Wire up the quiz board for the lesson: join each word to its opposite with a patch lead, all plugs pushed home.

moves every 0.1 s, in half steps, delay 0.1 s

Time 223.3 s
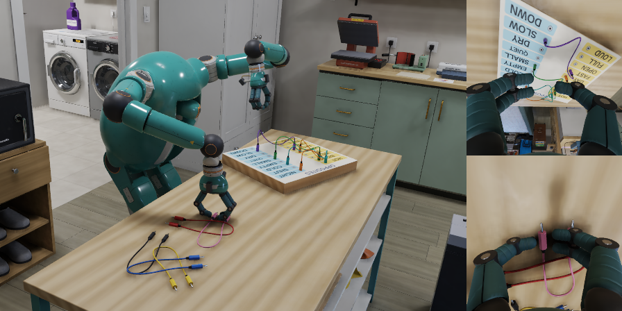C521 R499680577509600497595490470022t500480629i512519631m488519630e423598587 L537623700523597487548500587029t500524630i512477631m488478631e555583773

hold
R498506500t500505500i500495500m500495500
R498502500
Rm500495500
Rt500503500i500495500m500495500
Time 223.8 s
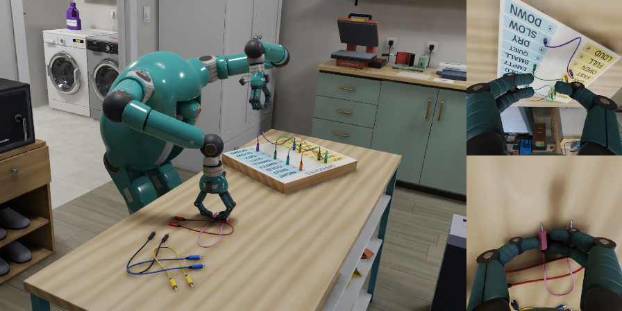C521 R499679577509600497595490470015t500484629i512515630m488516630e422598587 L537623700523597487548500587029t500524630i512477631m488478631e555583773

Rt500503500i500495500m500495500
Rt500503500m500495500
R500504500t500503500i500496501m500496501
Rt500499499i500501500m500498500
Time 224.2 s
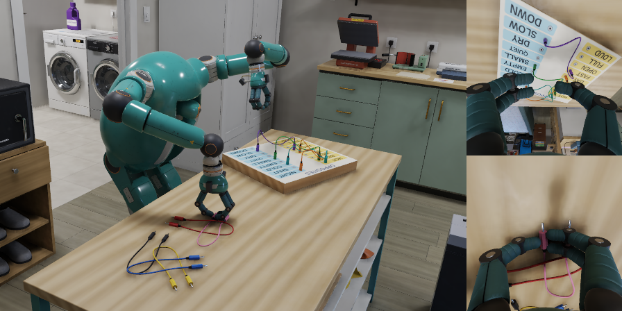C521 R499679577509600497595490470008t500486630i512511630m488511630e422598587 L537623700523597487548500587029t500524630i512477631m488478631e555583773

Rt500502498i500498499m500498499
R498498500
R498486502t500504498i500497499m500498499
R501462504503494496500
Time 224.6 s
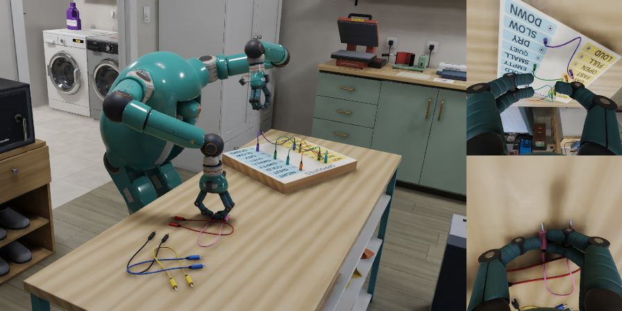C521 R498679577509600497595491470007t500487629i512510630m488510630e422598587 L537623700523597487548500587029t500524630i512477631m488478631e555583773

R501440510505488493500e480468501
R501420526506484489500i500497499m500497499
R504410545506482485500t500504498m500497498
R508404564507480481500t500505498i500496498m500496498
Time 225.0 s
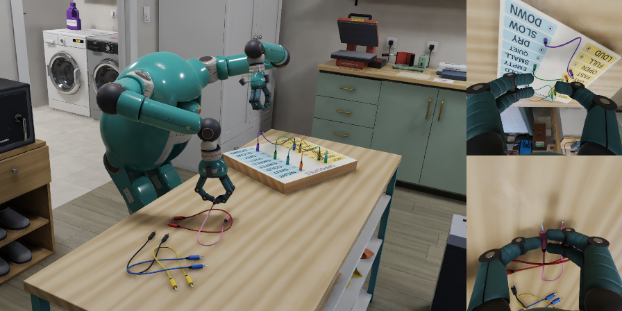C521 R499665581516599501596485478006t500487629i512510630m488510630e418592588 L537623700523597487548500587029t500524630i512477631m488478631e555583773

R510406578507476481500t500506497
R511402584505474478500i500495498m500495498
R509398582505472474500t500507496m500495497
R508394574506472473500i500494497m500494497
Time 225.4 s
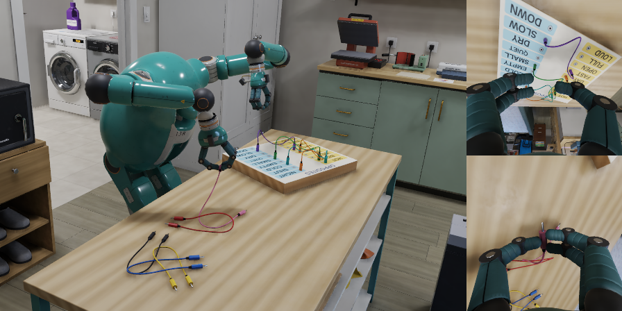C521 R501643598530595509595470495006t500487630i512510630m488510631e409586590 L537623700523597487548500588029t500524630i512477631m488478631e555583773

R506392563504472472500
R504392543502472472500t500509495i500493496m500493496
R501394522500472470500
R501394508500472468500
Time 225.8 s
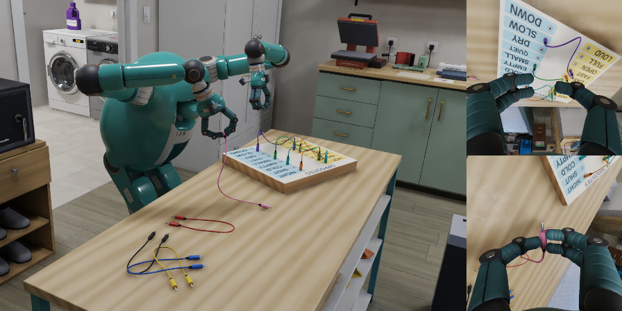C521 R503619610547586519586451514006t500487630i512510631m488510631e402580592 L537623700523597487548500587029t500524630i512477631m488478631e555583773

R500394502498472467500t500510494i500492495m500492495
R498398500496476467500
R498404498496478469500
R498412498496480471500t500511493i500491495m500491495
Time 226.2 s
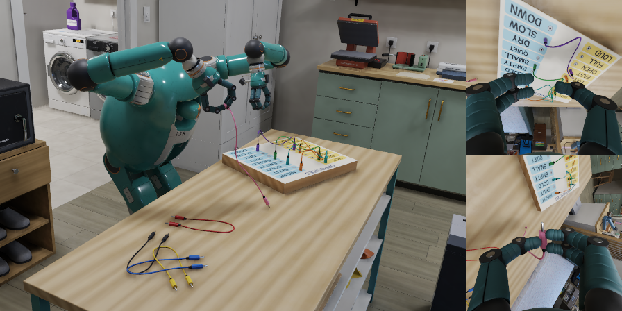C521 R503597610562574527567432530006t500487630i512510630m488510630e395578595 L537623700523597487548500587029t500524630i512477631m488478631e555583773

R498416498496482471500
R500424500495484473500t500512492i500490494m500490494
R502434500493486475500
R505446507495488479500t500513492i500489494m500489494
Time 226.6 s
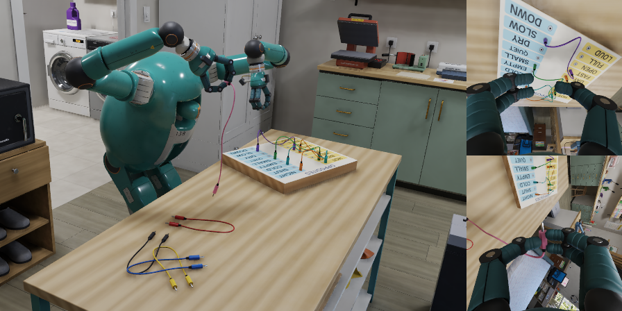C521 R503579610572561534547422540006t500487630i512510630m488510630e393576596 L537623700523597487548500587029t500524630i512477631m488478631e555583773

R510456515496490483500
R520472529498494488500t500514490i500488493m500489493
R529488540499498494500e519494496
R536496549e529494492
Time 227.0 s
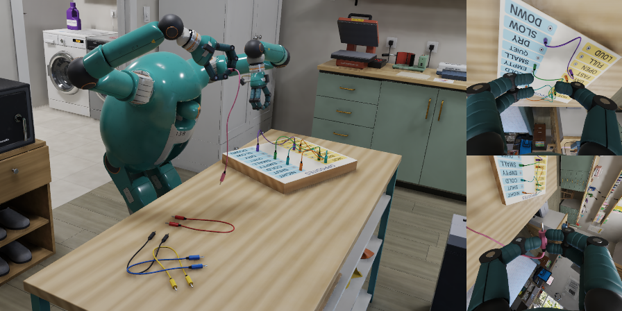C521 R506570615576553537536418545006t500487630i512510630m488509630e395576595 L537623700523597487548500587029t500524630i512477631m488478631e555583773

R541498558t500516489i500487492m500488492
R548504567500500500500
R554500578
R561500589
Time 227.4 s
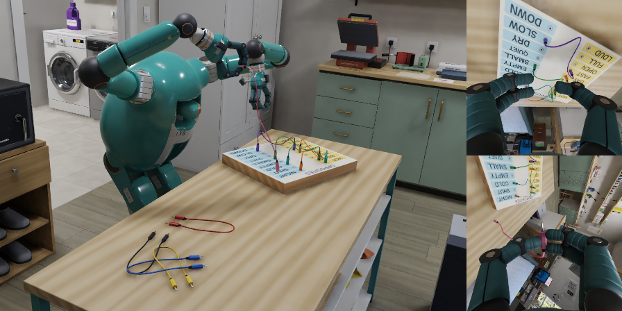C521 R514570626576553537535418546006t500487630i512510630m488510630e404575593 L537623700523597487548500587029t500524630i512477631m488478631e555583773

R563498591 L500500498
R561498587e582480505 L496506485
R556500580e577480510 L488514468500502500500
R547504569e569486511 L479530447498510500500
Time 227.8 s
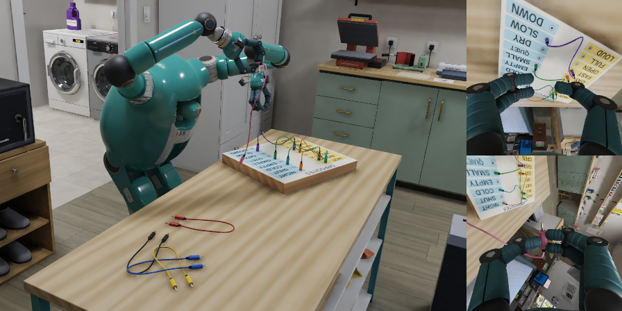C521 R528570648576553537535418546005t500487630i512510630m488510630e422573593 L536623698523597487549500587029t500524630i512477631m488478631e555583771

R541508558e559490512 L476544434496518497500
R534516549 L481556431495524493500
R529526542 L488566436493528493500
R518534529 L497572445491530493500
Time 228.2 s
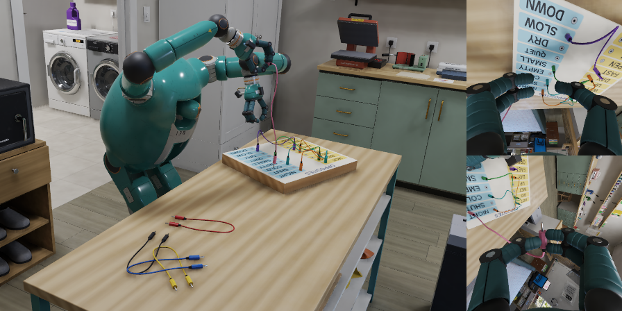C521 R536573660576553537535418546005t500487630i512510630m488510630e436570595 L532634683523595482561500580029t500524630i512477631m488478631e555588759

R512540518 L504578452491528493500
R505542507 L504578458495522493500
R500538502 L501570464497516494500
R498532498 L495550473
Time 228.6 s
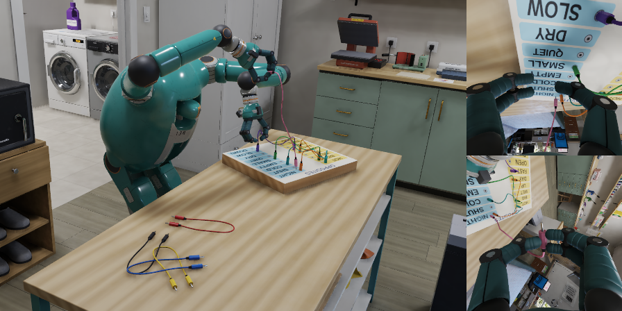C521 R539581663576553537535418546005t500487630i512510630m488510630e440572595 L533650673524593474574500567029t500524630i512477631m488478631e556599754

R500524500 L494530483498504500500
R500514500 L497512492
hold
R500502500 L500500500
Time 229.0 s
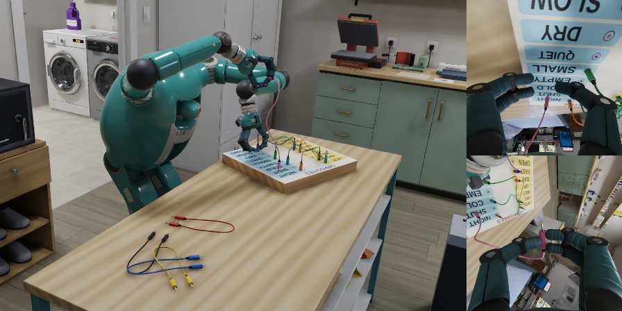C521 R539585663576553537535418545005t500487630i512510630m488510630e439574594 L532656670524593472576500565029t500524630i512477631m488478631e555604751

hold
R500500500
hold
hold
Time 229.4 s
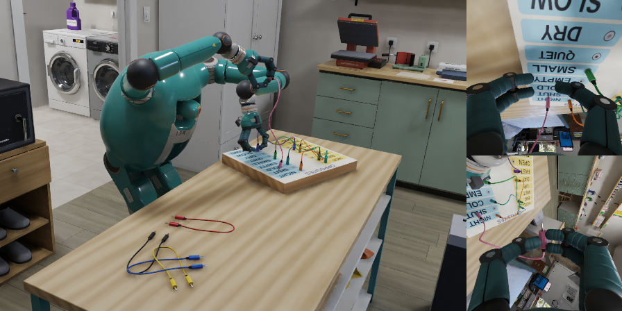C521 R539586663576553537535418545005t500487630i512510630m488510630e439574594 L532656670524593472576500565029t500524630i512477631m488478631e555604751

hold
hold
L516504488504498501500
L534508472508498501500
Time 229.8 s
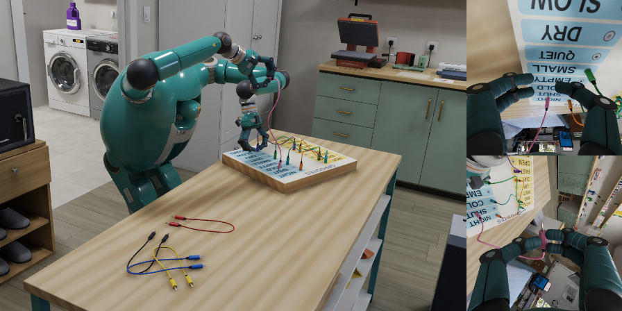C521 R539585663576553537535418545005t500487630i512510630m488510630e439574594 L532656670524593472576500565029t500524630i512477631m488478631e555604751

L550514458512498504500
L559516451514498504500e487496458
Re496494501 L559516451514498504500e484494454
L555512453510498501500
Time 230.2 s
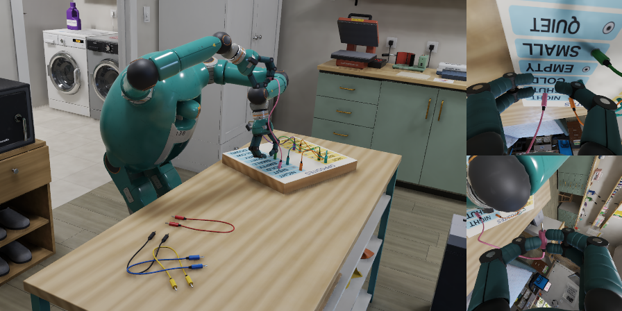C521 R539586663576553537535418545005t500487630i512510630m488510630e439574594 L542658662522595480575496566029t500524630i512477631m488478631e553604744

L546510458506500501500
L537510463
L529506467
L519504476
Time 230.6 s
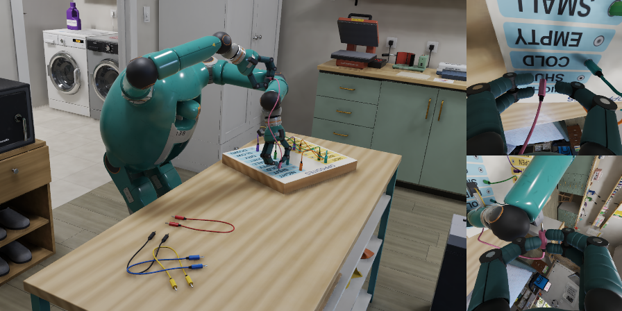C521 R539585663576553537535418545005t500487630i512510630m488510630e439574595 L553661652520597486575494566029t500524630i512477631m488478631e549604735

L512502487
hold
hold
hold
hold
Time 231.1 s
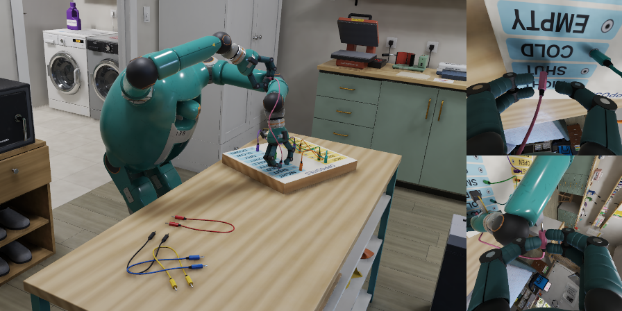C521 R539585663576553537535418545005t500487630i512510630m488510630e439574595 L555661649521597485575494566029t500524630i512477631m488478631e548605733

L498500498t500495499i500505500m500505500
L499500496
Li500505500m500505500
L498500500t500497500i500505500m500505500
Lt500498500i500505500m500505500
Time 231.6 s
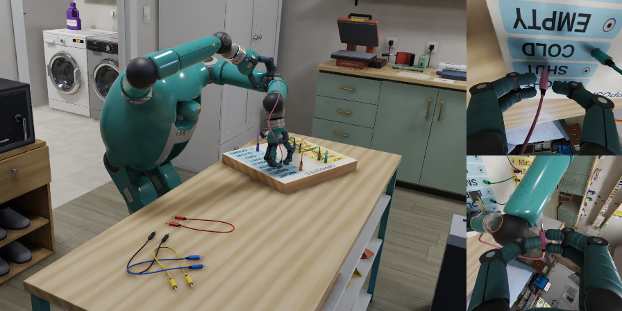C521 R539585663576553537535418545005t500487630i512510630m488510630e439574595 L555661649521597485575494566021t500520629i512482631m488482631e547605732

Lt500498500i500505500m500505500
Lt500497500i500505500m500505500
Lt500496500i500505500m500505500
Lt500496500i500505500m500505500
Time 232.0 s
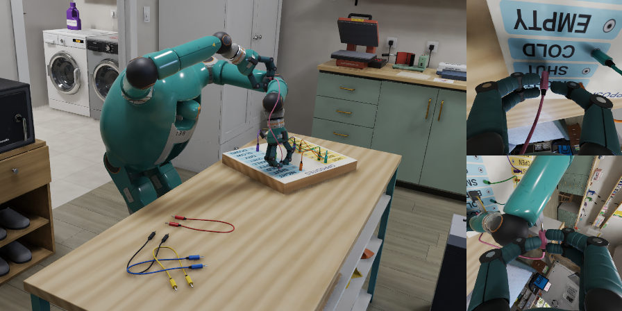C521 R539585663576553537535418545005t500487630i512510630m488510630e439574595 L555661649521597485575494566013t500517629i512487631m488488631e547605732

Lt500496500i500505500m500505500
Lt500501500i500501500m500505500
Lt500499499i500501499m500500499
Lt500497497i500503497m500501498
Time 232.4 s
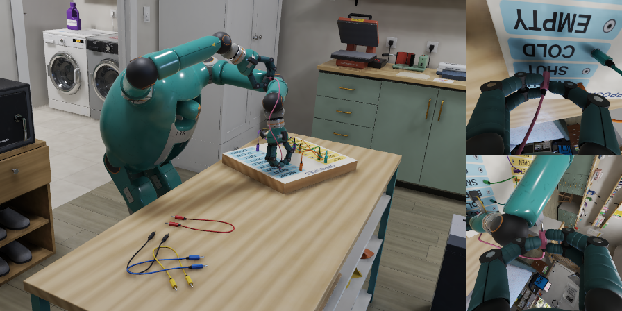C521 R539585663576553537535418545005t500487630i512510630m488510630e439574595 L555661649521597485575494566005t500514630i512490631m488493631e547605732

Lt500494497i500505497m500502498
Lt500494497m500503498
Li500507497m500503499
L500498500t500496499i500506498m500501500
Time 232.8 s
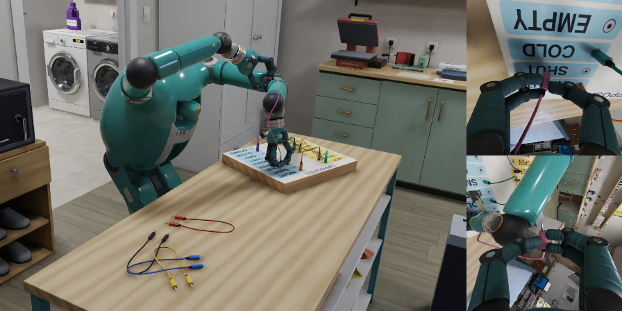C521 R539585663576553537535418545005t500487630i512510630m488510630e439574595 L555661649521597485575494566004t500513629i512490631m488494629e547605732

R497502494 L497484504497500504500i500506497
R496502485 L494468511493500509500
R491504475 L486452530485502518500t500495498i500506497m500501500
R491506464 L475446549480506528500
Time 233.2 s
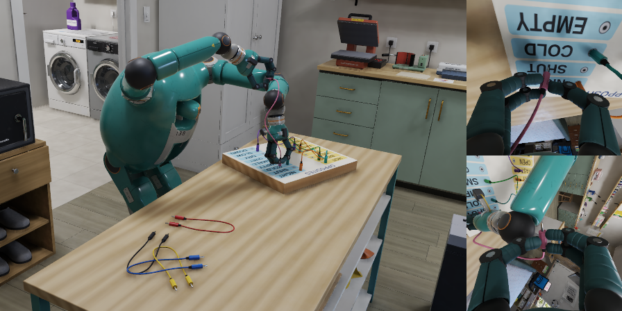C521 R538586662576553537535418546005t500487630i512510630m488510630e437574594 L554658650518597483575498566003t500513629i512490631m488495629e549604735

R490506452 L471444565473506535500
R490504440 L472448575468506540500t500494497i500507497m500502499e532514627
R489502430 L482448578466506544500t500494496i500508496m500503498
R488502424 L495446572466508544500
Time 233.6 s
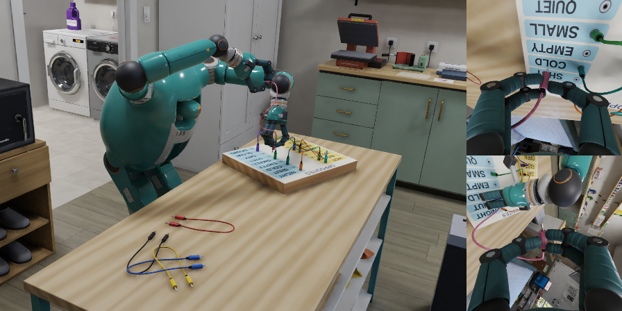C521 R536587652576553537535418545005t500487630i512510630m488510630e430577592 L548646663494593464575528560003t500512630i512490632m488496629e556605757

R487502416 L520438547466508542500t500493496i500509496m500503499
R488502410 L545428514468506540500
R484506405 L553420477476504531500i500509495m500501500
R480512407 L547418452483504520500
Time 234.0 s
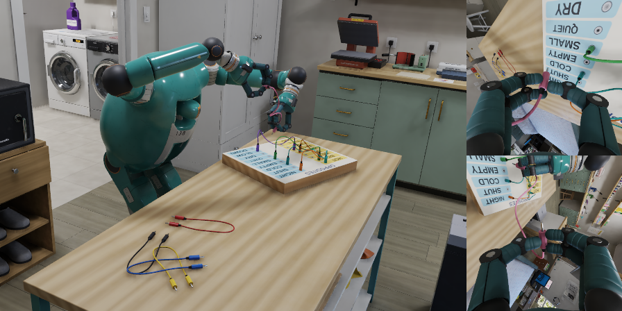C521 R534587636576553537535418545005t500487630i512510630m488510630e421580590 L549634673469578446565559547002t500512630i512490632m488498628e557610775

R471520411e451504502 L526412439t500494496i500509495m500499500
R462534424 L508412437498500502500t500495497i500508496m500499501
R456554454 L489418442e493442432
R457570486496500501500 L478430451
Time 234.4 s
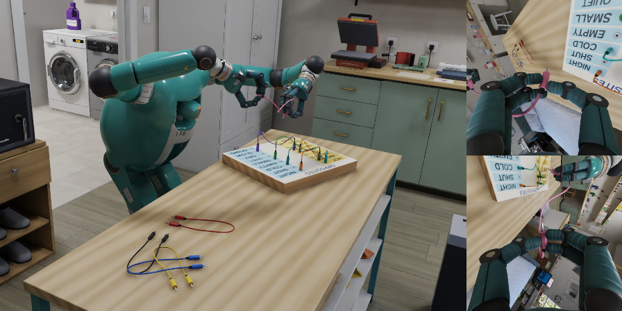C521 R529591616577553537535418545005t500487630i512510630m488510630e410581590 L557615662458567439558572539001t500512630i512490632m488497629e557604760

R470564512485506510500 L476446465
R483546524471510518500 L481464477
R493530525463512523500 L489482489
R499520520459516523500 L497492496
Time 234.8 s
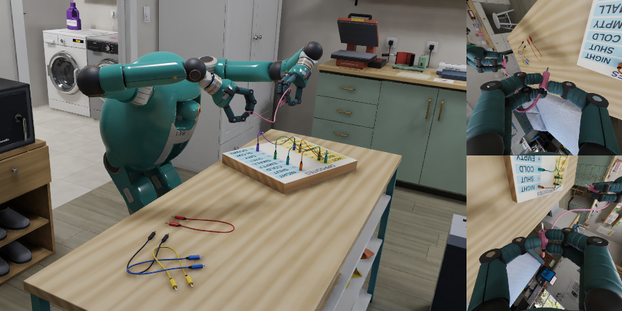C521 R521604614575559530540423550005t500487630i512510630m488510630e404581592 L553601653458567439558572539002t500512630i512490632m488497629e555595751

R502514516457518523500
R502514516457518523500
R502514518455516522500e585486501
R502514518455516522500e590484506
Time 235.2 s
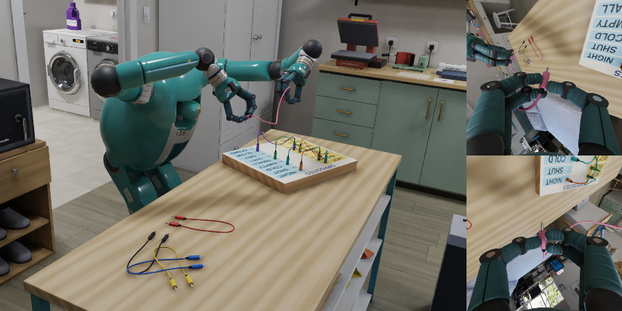C521 R520609618563577497559454566005t500487630i512510630m488510630e416580590 L552600652458567439558572539002t500512630i512490632m488497629e554595751

R504516519455518522500e601484513
R505522523457518523500
R507534535463514517500 L500500500
R514550550472510512500
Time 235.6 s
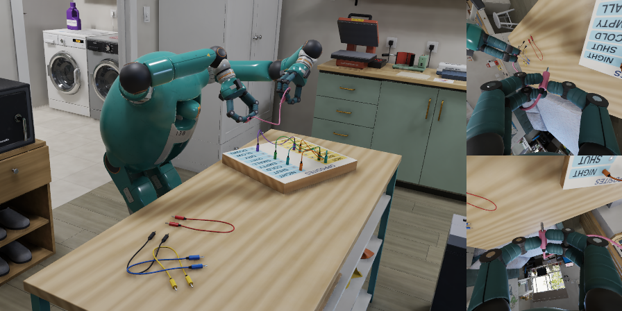C521 R521613622548580464573487568005t500487630i512510630m488510630e437577593 L552600652458567439558572539002t500512630i512490632m488497629e554595751

R520560559485506506500 Lm500501499
R528566562
R536566561
R545564556e572530538
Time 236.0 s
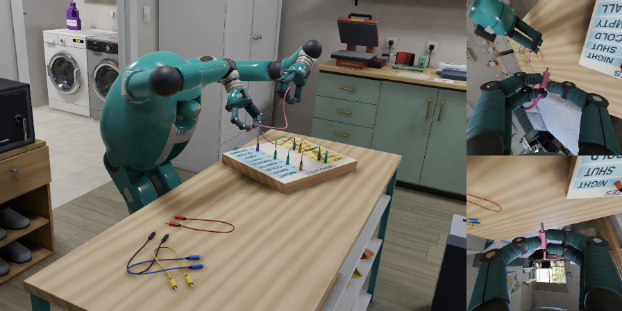C521 R525625634542576451576500565005t500487630i512510630m488510630e458580600 L552600652458567439558572539002t500512630i512490632m488497629e554594751

R550562551e565530539
R551560545e559532540
R549558539
R548554531500498500500
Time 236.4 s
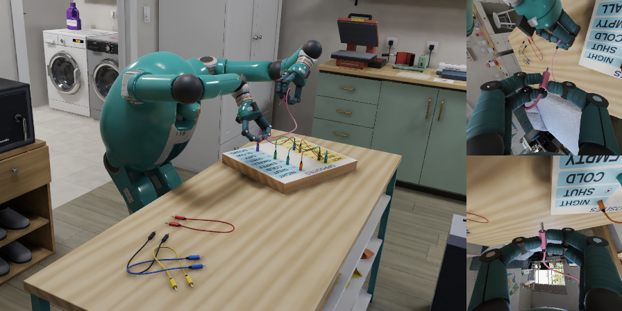C521 R533638644541577451576500565005t500487630i512510630m488510630e473588609 L552600652458567439558572539002t500512630i512490632m488497629e555595751

R541558524
R536554517
R528552514
R523548509
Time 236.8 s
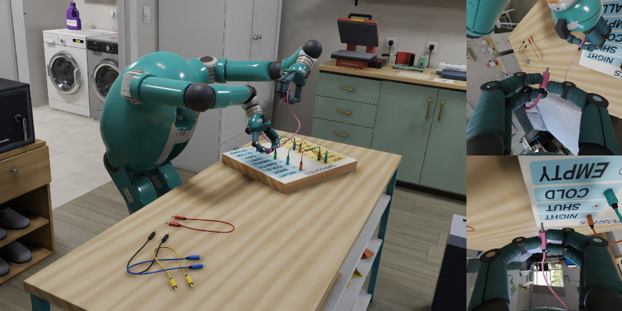C521 R544651651541577451576501565005t500487630i512510630m488510630e481595616 L552600652458567439558572539002t500512630i512490632m488497629e555595751

R515542506
R510534503
R504528501
R502524500
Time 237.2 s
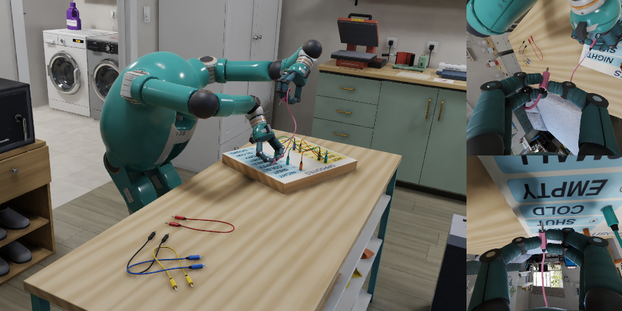C521 R548660652542577451576500565005t500487630i512510630m488510630e483601619 L552600652458567439558572539002t500512630i512490632m488497629e555595751

R502516500
R502508500
R500504500
hold
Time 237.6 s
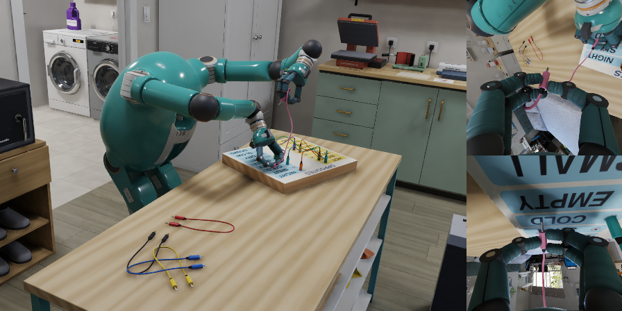C521 R548664652542577451576500565005t500487630i512510630m488510630e484603619 L552600652458567439558572539001t500512630i512490632m488497629e555595751

hold
hold
Rt500509495i500493497m500494497
Rt500500499i500499500m500499500
Rt500498500i500501500m500501500
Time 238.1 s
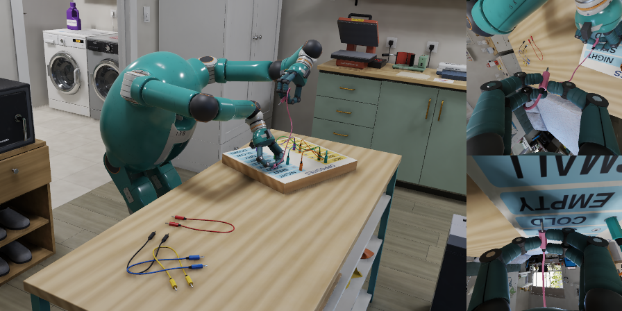C521 R548664652542577451576500565006t500487630i512510631m488510631e484604619 L552600652458567439558572539001t500512630i512490632m488497629e555595751

Rt500497500i500503500m500503500
Rt500496500i500505500m500505500
Rt500493500i500509500m500509500
Rt500491500i500511500m500511500
